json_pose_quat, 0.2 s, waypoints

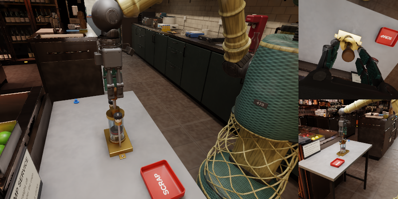R 823 -262 241, 0 -1 -100, 25 97 -1, 58. Base. Camera 1037 231 496, -53 -70 -48, -81 59 3
{"arm": {"position": [0.823, -0.262, 0.241], "rotation": [0.000, 0.124, 0.992, -0.003], "gripper": 0.058}, "base": [0.000, 0.000, 0.000]}

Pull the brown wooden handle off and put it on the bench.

{"arm": {"position": [0.824, -0.262, 0.233], "rotation": [0.001, 0.126, 0.992, 0.001], "gripper": 0.019}, "base": [0.000, 0.000, 0.001]}
